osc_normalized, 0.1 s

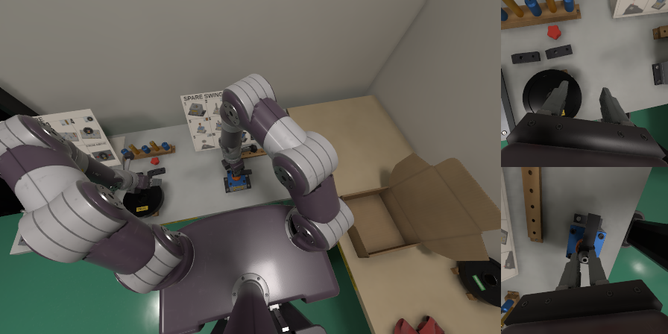R 383 -21 147, 0 -1 -100, -93 -36 0, 19. L 395 335 172, 36 -14 -92, -35 -94 1, 60. Base. Camera 5 -11 904, 45 -9 -89, -20 -98 0

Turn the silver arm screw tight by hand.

[0.004, 0.001, 0.001, 0.000, 0.001, 0.347, 0.59, 0.000, 0.000, 0.000, 0.000, 0.000, 0.000, -0.29, 0.000, 0.000, 0.000]
